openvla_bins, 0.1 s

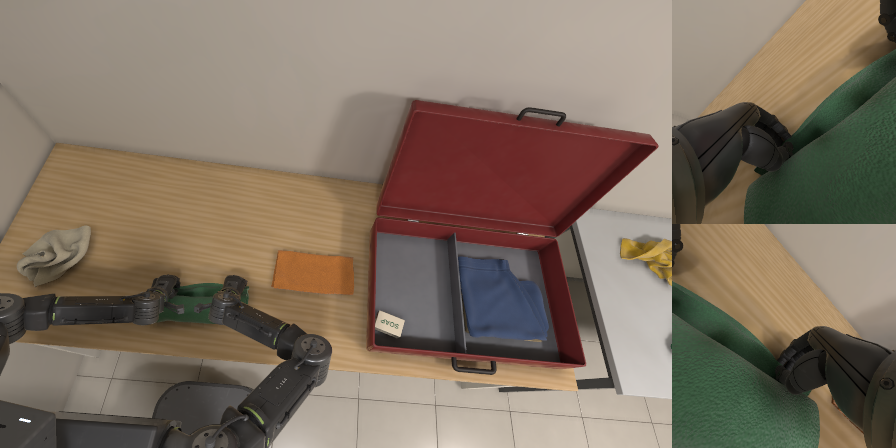R -341 221 1163, -12 44 89, 2 -90 45, 0, tips 14 40 99, 17 53 105, 3 53 104, -10 51 102, -23 53 92. L -521 217 1142, -12 44 89, 4 90 -44, 0, tips 15 -39 99, 18 -53 104, 3 -51 103, -11 -51 103, -23 -53 92. Base. Camera 1965, 12 -44 -89

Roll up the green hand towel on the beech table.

128 129 128 128 128 128 0 129 129 128 128 127 128 128 128 128 128 128 128 128 128 128 128 128 128 128 128 128 0 128 128 128 128 128 128 128 128 128 128 129 128 128 129 128 128 128 128
